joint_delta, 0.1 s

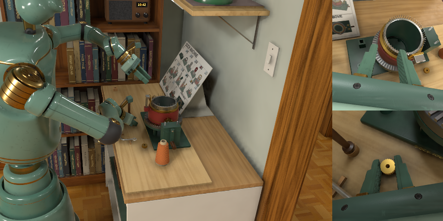R joints 65 2 -99 87 27 -62 -96, 467 167 24, 55 51 -66, 68 -73 0, 23. L joints 85 60 -81 131 62 -72 -102, 530 180 240, 71 -28 -65, -37 -93 0, 35. Torso joints 285. Base. Camera 282 -1269 882, 20 85 -48, 98 -20 6

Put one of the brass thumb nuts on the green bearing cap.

R500499500497500501500477 L500500500500500501499500 B500500500
